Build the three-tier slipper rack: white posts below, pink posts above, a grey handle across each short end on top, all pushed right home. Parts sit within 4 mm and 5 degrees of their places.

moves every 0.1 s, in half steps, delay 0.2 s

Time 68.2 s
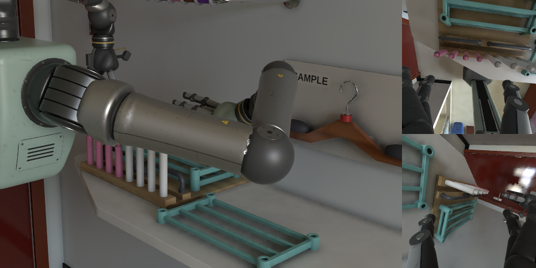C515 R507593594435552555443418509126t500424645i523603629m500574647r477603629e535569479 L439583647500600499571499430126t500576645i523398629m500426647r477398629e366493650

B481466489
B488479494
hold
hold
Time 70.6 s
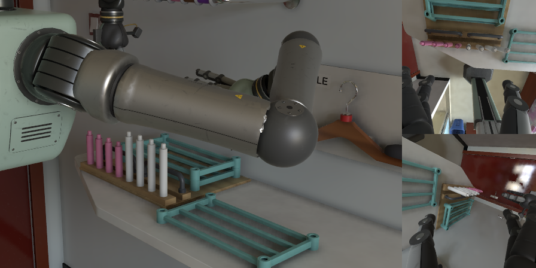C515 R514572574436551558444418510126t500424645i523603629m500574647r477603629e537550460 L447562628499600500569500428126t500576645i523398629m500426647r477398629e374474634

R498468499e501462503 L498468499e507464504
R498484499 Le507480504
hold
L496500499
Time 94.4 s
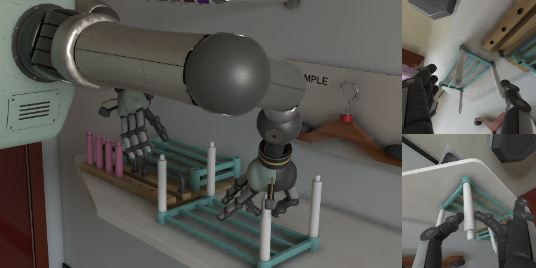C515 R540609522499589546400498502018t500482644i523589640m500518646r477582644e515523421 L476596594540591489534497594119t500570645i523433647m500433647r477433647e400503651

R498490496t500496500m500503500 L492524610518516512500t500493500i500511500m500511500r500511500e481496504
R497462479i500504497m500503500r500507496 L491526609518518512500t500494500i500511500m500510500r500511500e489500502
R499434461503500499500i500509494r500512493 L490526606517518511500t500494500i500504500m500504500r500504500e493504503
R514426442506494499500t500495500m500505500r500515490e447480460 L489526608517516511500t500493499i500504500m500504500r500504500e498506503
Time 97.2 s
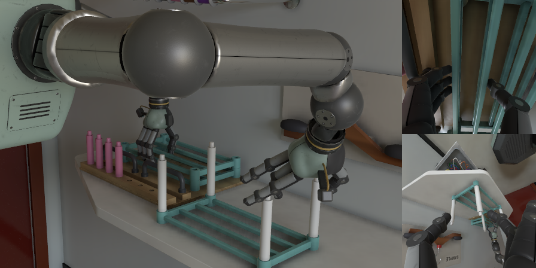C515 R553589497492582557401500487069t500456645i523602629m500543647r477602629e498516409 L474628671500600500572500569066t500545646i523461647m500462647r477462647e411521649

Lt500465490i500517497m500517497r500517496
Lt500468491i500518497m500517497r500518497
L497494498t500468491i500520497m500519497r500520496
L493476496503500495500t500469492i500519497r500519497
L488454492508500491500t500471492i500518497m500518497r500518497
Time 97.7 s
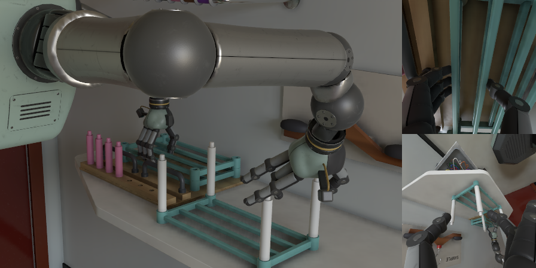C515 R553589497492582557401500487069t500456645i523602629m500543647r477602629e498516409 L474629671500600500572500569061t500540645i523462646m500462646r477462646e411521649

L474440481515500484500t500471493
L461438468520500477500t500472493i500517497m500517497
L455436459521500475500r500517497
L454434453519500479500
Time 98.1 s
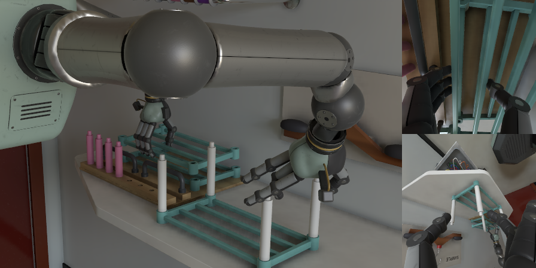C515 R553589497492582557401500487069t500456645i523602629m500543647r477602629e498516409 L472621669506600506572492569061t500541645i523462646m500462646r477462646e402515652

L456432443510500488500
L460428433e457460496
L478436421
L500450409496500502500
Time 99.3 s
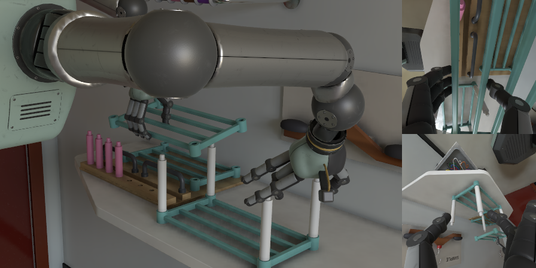C515 R553589497492582557401500487069t500456645i523602629m500543647r477602629e498516409 L476594620513598513571482568061t500541645i523462646m500462646r477462646e407496646

L555486405494500506500e581482431
L554488406494500506500e578496432
L555490409495500504500e573506433
L553490408493500503500e569508428
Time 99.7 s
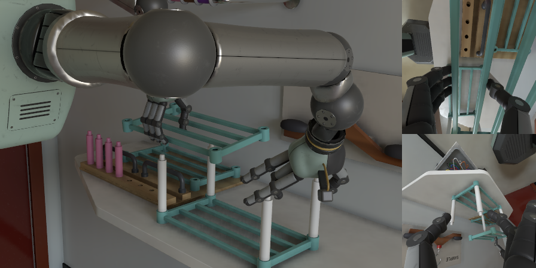C515 R553589497492582557401500487069t500456645i523602629m500543647r477602629e498516409 L490591597508599508572489569061t500541645i523462646m500462646r477462646e430492629

L554492406492500504500e565510423
L554492406495500504500e562510416
L549492415495500504500e554512418
L542492425496500502500e545514424
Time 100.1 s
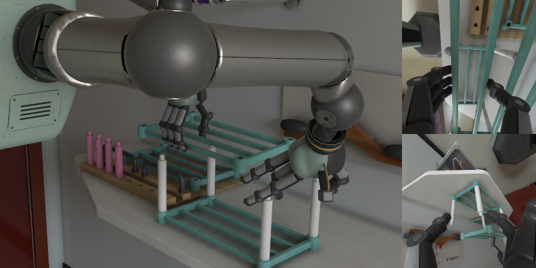C515 R553589497492582557401500487069t500456645i523602629m500543647r477602629e498516409 L501590580504600504572495569061t500541645i523462646m500462646r477462646e441493617

L532498444497500501500e532512440
L521504461497500501500e522512455
L508504481e511506476
hold
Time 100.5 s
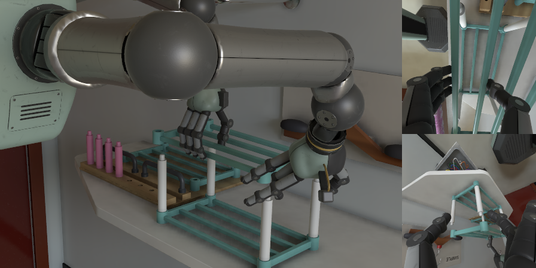C515 R553589497492582557401500487069t500456645i523602629m500543647r477602629e498516409 L512589562500600501572499569061t500541645i523462646m500462646r477462646e451496599

L496496502499500497500
hold
hold
hold
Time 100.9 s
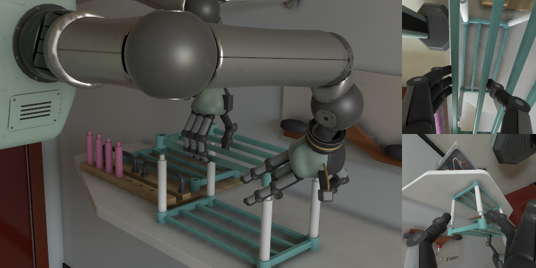C515 R553589497492582557401500487069t500456645i523602629m500543647r477602629e498516409 L513590561500600500572500569061t500541645i523462646m500462646r477462646e452496599

L497502501
L498508503
L498512506501502496500
L498514506
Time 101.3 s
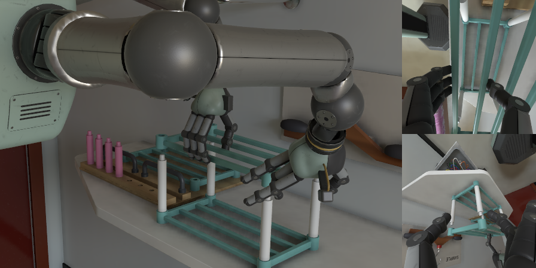C515 R553589497492582557401500487069t500456645i523602629m500543647r477602629e498516409 L513591561500600500572500569061t500541645i523462646m500462646r477462646e452497599

L495516504
L496520499
L496522499
L497522501
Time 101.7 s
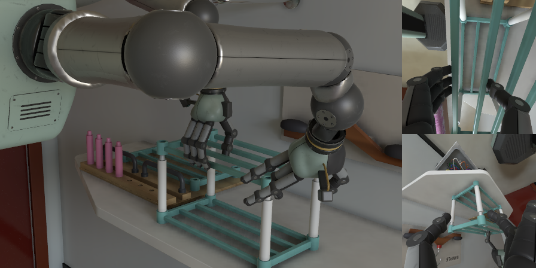C515 R553589497492582557401500487069t500456645i523602629m500543647r477602629e498516409 L513595562502600500573499569061t500541645i523462646m500462646r477462646e452499601

L497512501
hold
hold
hold
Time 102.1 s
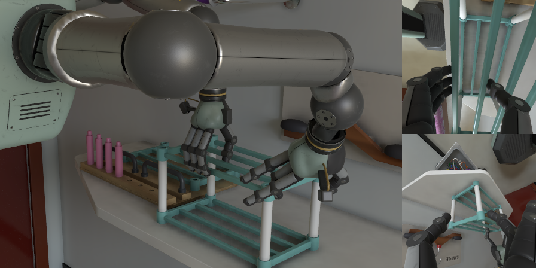C515 R553589497492582557401500487069t500456645i523602629m500543647r477602629e498516409 L513598562502600500573499569061t500541645i523462646m500462646r477463646e453501601

L497504501500500500500t500486498i500508499m500508499r500508499
Lt500501500i500500501m500500501r500501500
L496502502i500499500m500499500r500499500
hold
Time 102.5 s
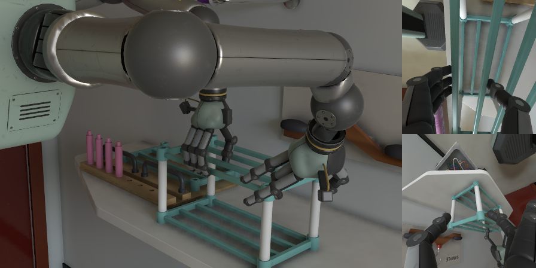C515 R553589497492582557401500487069t500456645i523602629m500543647r477602629e499516409 L513598562501600499573500569063t500542645i523461646m500462646r477462646e453501601

L497500501t500500501i500499500m500499500r500499500
Lt500501500i500499500m500499500r500499500
Lt500504500i500495500m500495500r500495500
L496494499t500508500i500491500m500491500r500490500
L494470501t500509500i500490500m500490500r500490500
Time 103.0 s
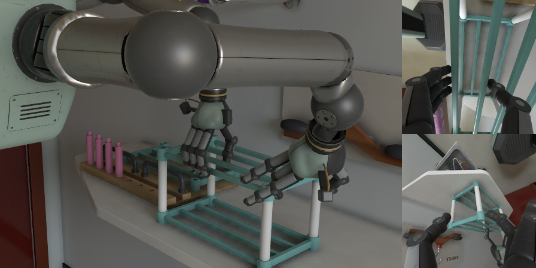C515 R553589497492582557401500487069t500456645i523602629m500543647r477602629e498516409 L513598562501600500573499569067t500544645i523459646m500459646r477460646e453501601

L494448501t500506500i500493500m500493500
L494444501r500497500
L496454499
L497474501
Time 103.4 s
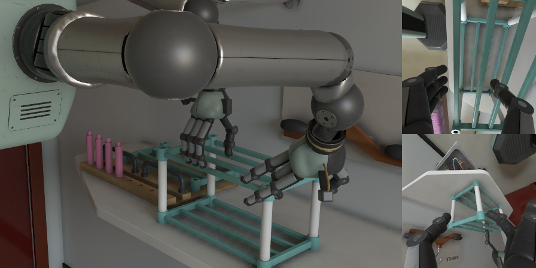C515 R553589497492582557401500487069t500456645i523602629m500543647r477602629e498516409 L513590562502600500573499569083t500551645i523450646m500450646r477450646e451497601

L497490501
hold
hold
hold
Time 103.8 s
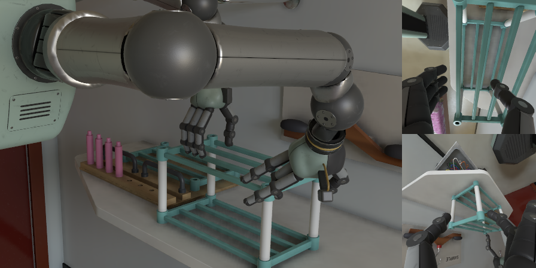C515 R553589497492582557401500487069t500456645i523602629m500543647r477602629e498516409 L513587562502600500573499569083t500551645i523450646m500450646r477450646e450495601

Lt500504501i500493500m500496501r500492500
Lt500510502i500477498m500488502r500477498
Lt500519501i500464493m500481501r500464493
Lt500518500i500456484m500480499r500456484
Lt500516498r500469486
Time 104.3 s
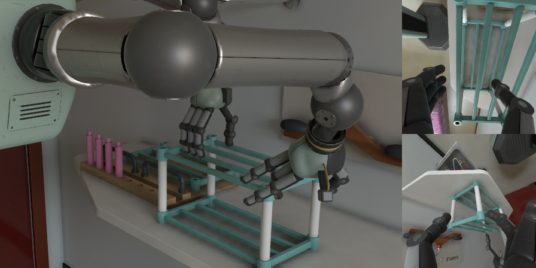C515 R553589497492582557401500487069t500456645i523602629m500543647r477602629e498516409 L513587562502600500573499569091t500555646i523443647m500446647r477443647e450495601

Lt500510498i500481489r500482488
Lt500505499i500492494r500493494
hold
R494498506t500502500m500499500 L495498504t500498500m500502500
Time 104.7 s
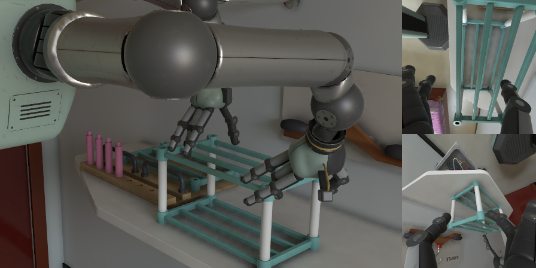C515 R553589497492582557401500487069t500456645i523602629m500543647r477602629e498516409 L513587562502600500573499569126t500573645i523401632m500427647r477400632e450495601

R485496538500496500500t500505500m500495500 L479500522498500496500t500494500m500506500
R475494575500492500500t500509500m500492500 L460500546496500495500t500491500m500509500
R469492599498490499500t500511500m500489500 L447502566493500496500t500489500m500510500
R465490608498490499500t500512500m500488500 L443502573492500495500t500490500m500510500
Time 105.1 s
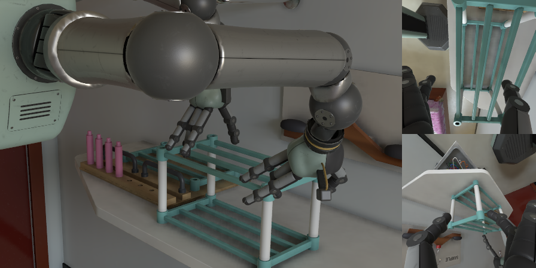C515 R551589502491581557401500485065t500458645i523602629m500541647r477602629e502517412 L510587565503600499573499569123t500571645i523398630m500430647r477400632e447495608

R464490606500490500500t500512500m500488500 L441502569493500493500t500492500m500511500e437500585
R465490604500488500500t500503500m500495499 L440502566493500493500t500494500m500511500e431500579
R465492601498488499500t500514497i500498502m500480494r500496503 L443502565493500493500t500494500m500511500
R465492604498490499500t500502500i500500499m500498500r500501500 L443502568494500494500t500494499m500511500
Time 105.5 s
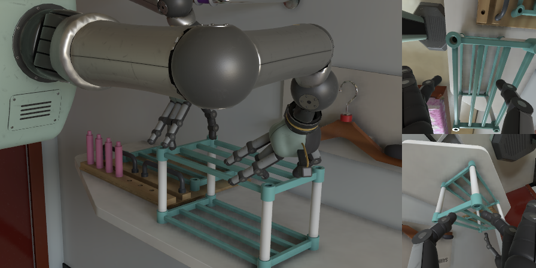C515 R544588525487582556403500477040t500470645i523602629m500528647r477602629e516523422 L498588580508599493573499569100t500561646i523398630m500443647r477400632e432495628

R465494608500490500500t500502500 L442504570493500496500t500493499m500512500
R463496607500488500500t500510498i500499500m500488497r500499501e561520590 L441506571492500495500t500492499m500512500
R458498604498488499500t500500501i500503498m500502501r500501499 L440510570493500493500t500492500m500512500
R449496596498490499500t500505499i500503497m500492498r500499501 L441512569493500493500t500491500m500512500
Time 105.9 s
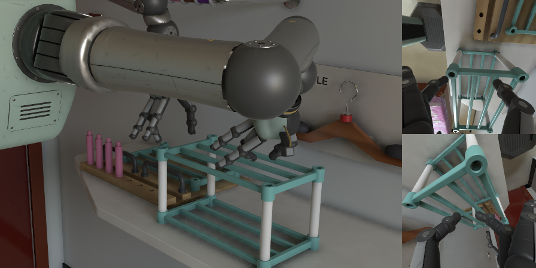C515 R537587548482582554405500469030t500474645i523599632m500523646r477602630e530528440 L486589594512599488573499569080t500554645i523398630m500456647r477400632e414498643

R435498589500490500500t500497501m500508502r500502498 L441514569494500494500t500491500m500512500
R426498580501490498500i500504496 L443514565494500494500t500491500m500512500e413518531
R419498576501488498500t500497501i500504496 L443514565493500493500t500491500m500505500e410518525
R419498576498488499500i500504496 L442514567492500495500t500491500m500506500
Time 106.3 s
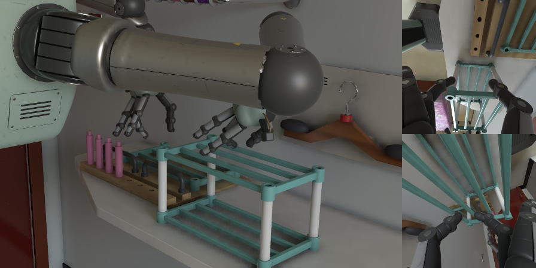C515 R525586569478583551408500461023t500478644i523598633m500518645r477601630e539532460 L474592609518597483572499569058t500545645i523398630m500469647r477400632e394502652

R420498579498490499500 L442514570492500495500t500489500
R420498579500490500500e510502605 L442514570494500494500t500488500
R421498577500490500500i500506494 L442514567494500494500t500488500
R422500575500490500500 L443512565494500494500t500493498i500501500m500512496r500498498
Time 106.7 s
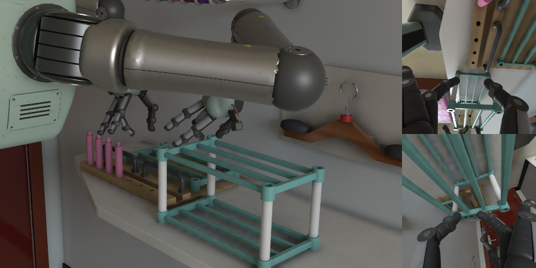C515 R510586583475584549411500454029t500476645i523598633m500523646r477603629e542534476 L463595622522595478572500569044t500537645i523398630m500476647r477400632e378506655

R422510575500488500500 L444514566494500494500t500499500i500499499m500500499r500497497
R425522575500488500500i500504496 L444514566493500493500t500498500m500499500e436516492
R426530573500490500500 L444514566493498493500t500498501
R424534572499490497500i500504496 L444514566494498494500t500497500m500497501
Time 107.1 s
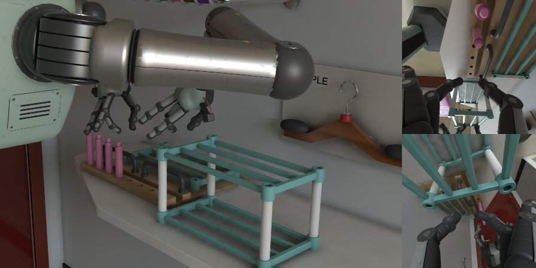C515 R492587601471584546415500447029t500476645i523599632m500523646r477603629e541535499 L451598636526593473573499569027t500527644i523401632m500483645r477401632e360512655

R425534570501488498500i500504496 L443514565493500496500
R427534572500488500500i500504496 L444514564493500496500
R428536573500490500500 L445514562494500494500
R428538570500490500500 L449514560494500494500i500498498
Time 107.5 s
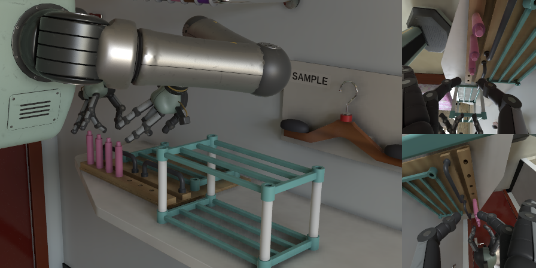C515 R476595617468584543420500440029t500476645i523599633m500523646r477603629e534538521 L439601651531589468572500569030t500526645i523399631m500478646r477401632e347516653

R432534563500490500500 L455512554494500494500
R442530555501492498500i500504496 L461512544495500497500
R454522544501494498500 L469512532497500498500
R466516530500496500500 L479510525i500497497
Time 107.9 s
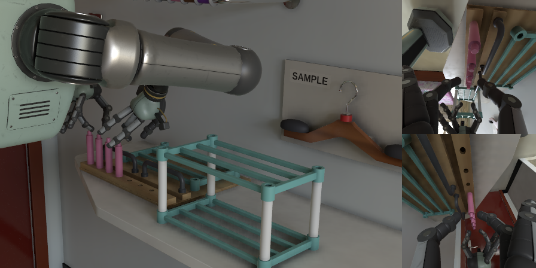C515 R460603632464585539425499433029t500476645i523598633m500523646r477603629e522541539 L428605665535586464572500569030t500525645i523399631m500477646r477401632e342519651

R483508515502498501500 L490506512499500497500
R493502503i500504496 L497500501
hold
hold
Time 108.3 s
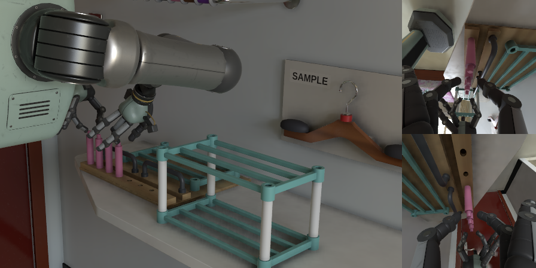C515 R452607640463585538428500431029t500476645i523598633m500523646r477603629e514543547 L423608671537584461572500569030t500525645i523399631m500477646r477401632e342520651

Ri500507494
hold
R502498497i500504496 L501498496
R504498493 L502498494
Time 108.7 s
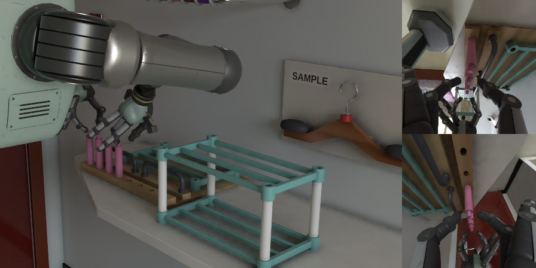C515 R452607640463585538428500431029t500476645i523600632m500523646r477603629e514543547 L423607671537585462572500569030t500525645i523399631m500477646r477401632e342520651

hold
Ri500503497
Ri500504496
Ri500504496
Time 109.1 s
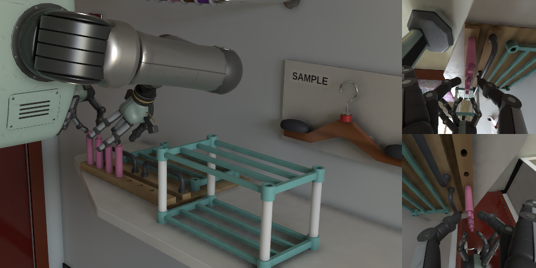C515 R453607640463585538428500431029t500476645i523599632m500523646r477603629e515543546 L423607670537585462572500569030t500525645i523399631m500477646r477401632e342520651

R497506501i500504496 L504504493
R490524508i500504496 L513522484501500503500e519496508
R483540515i500504496 L520538477
R480544516498498499500 L523542477
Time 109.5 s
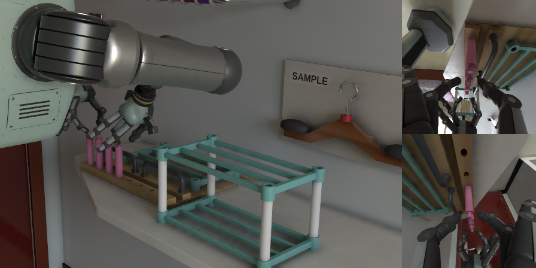C515 R452608640463585539428500431029t500476645i523599633m500523646r477603629e515543546 L424608670537585462572500569030t500525645i523399631m500477646r477401632e342520651

R483538515t500503500m500498500 L517540478t500498500i500498498m500502500
R482532512t500507500m500495500 L515530481t500494500m500506500
R487524508t500510500i500504496m500491500 L511522483t500491500m500509500
Rt500505500m500490500 L507510490t500493500m500505500r500497497
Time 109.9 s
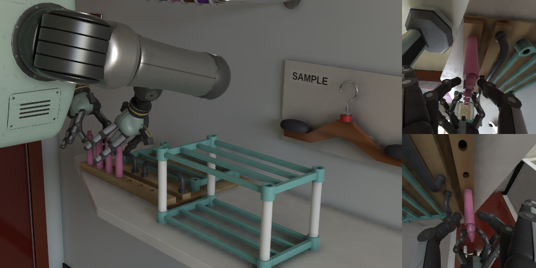C515 R448618645463585537428499430026t500478645i523598633m500521646r477603629e508547551 L428618665536585461572501569027t500524645i523400631m500479646r477401632e346522653

R499502497t500505500m500496500 Lt500490497i500499499m500515495r500498499
Rt500509496i500503497m500488495r500498502 Lt500480491i500502501m500529484r500501501
Rt500520490i500501499m500472485r500496503 Lt500471484i500504504m500542472r500504503
R499490497t500529483i500498502m500460473r500494505 L498492499t500472485i500506505r500506505
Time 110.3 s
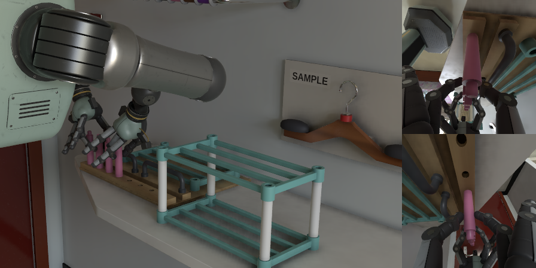C515 R447620645463585538428500430017t500482646i523598633m500517647r477603629e507548552 L429620664536585462572500569016t500518645i523401632m500484646r477400632e347523653

R501470496t500529484i500496503m500459473r500494505 L499476497t500472485i500505504r500506505
R510452488502504501500t500529484i500495504m500458473r500494505 L501460496500498500500i500505503r500506505
R532444469502510501500t500528485i500495504r500494505e540474476 L502452494500494500500i500504503r500506504
R555442452500516500500i500495504r500493505 L505442492500488500500
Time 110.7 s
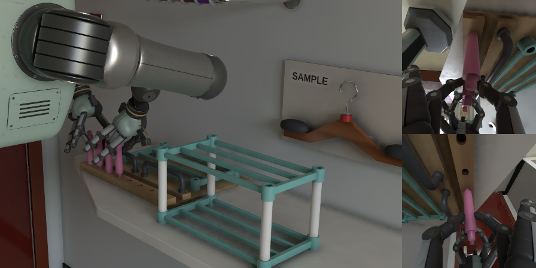C515 R447616645463585538428500431013t500485644i523594636m500516646r477597634e507547552 L429617664536585462572500569013t500516644i523407637m500486645r477406636e346522653

R566438443500518500500i500497502r500493504 L510428488500482500500i500504503r500503502
R567438441500518500500r500493504 L510418488500478500500i500502501r500504502
R570438441500520500500i500499500r500493504 L510414488500476500500
R570436441500520500500r500493504 L514418485500476500500
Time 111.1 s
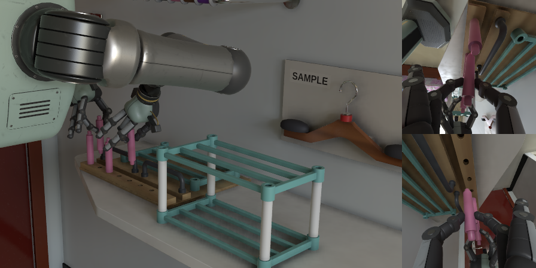C515 R461602634469585543419500441013t500485644i523588641m500516646r477588640e522541539 L431602663541585467562500578013t500516644i523412641m500485645r477411640e338520650

R568436440500520500500r500493504 L526428479500476500500r500504502
R568436440500520500500r500493503 L541444470500476500500r500505503
R570438441499520502500 L556462458500476500500e517482507
R571438439497520501500e534454434 L567476453500476500500
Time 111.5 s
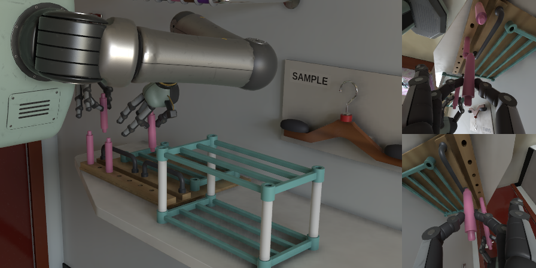C515 R477588622476585548411500455013t500485644i523584643m500516646r477580644e532535525 L437586659546585475547500588013t500516644i523416643m500485645r477416643e335518648

R571436439498518499500e531438432 L571480451498476499500
R570440441500518500500 L568482451498476499500
R572450437500520500500e522452419 L568482451500476500500
R577464433500520500500e515454414 L568482451500476500500
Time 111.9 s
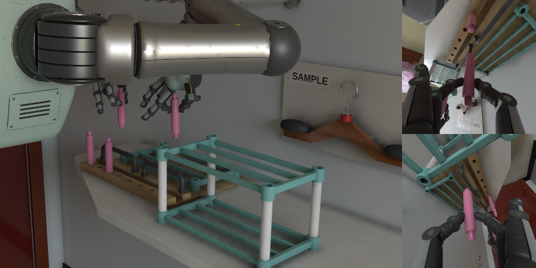C515 R493575610483585550405500468013t500485644i523584643m500516646r477577645e539525509 L452582650550585484530501595013t500516644i523416643m500485645r477419644e342514651

R584478431500520500500 L569482450501476498500
R585492429499520502500 L569482450499476497500
R585496429499520502500 L572480449498474499500e584466510
R585496429500520500500 L569482450500474500500
